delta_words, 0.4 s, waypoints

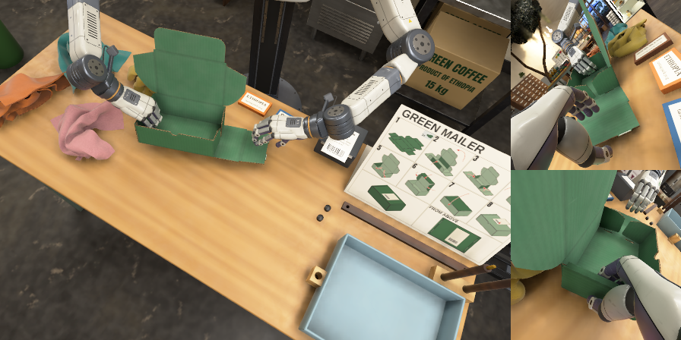R -268 843 566, -2 100 6, 98 3 -18, 4, tips 16 43 123, 22 61 125, 4 62 124, -12 62 120, -27 65 109. L 98 824 496, -38 92 -4, 91 37 -21, 58, tips 15 -10 124, 21 -83 126, 4 -83 125, -13 -84 122, -27 -82 111. Base. Camera 884, 6 90 43, 100 -7 0

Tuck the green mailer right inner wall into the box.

R right 0 tipaway 0 close 4t502522489i498482493m500494498r500498499l500500500 L left 11 down 21 near 6 open 1t500500500i501500500m500500499r500500500l499496498 B500500500
